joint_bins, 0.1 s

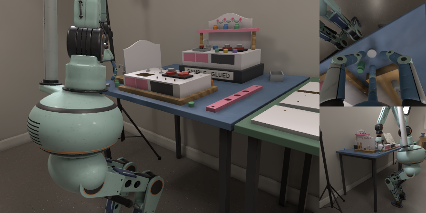R joints -51 9 138 -20 27 38, 175 248 803, 0 0 -100, 86 51 0, 38, tips 0 -27 146, 23 14 146, -24 13 146. Torso joints 156. Base. Camera -485 -850 1060, 64 69 -32, 72 -70 -7

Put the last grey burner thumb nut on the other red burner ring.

128 129 128 128 128 128 69 128 128 128 128 128 128 128 128 128 128 128 128 128
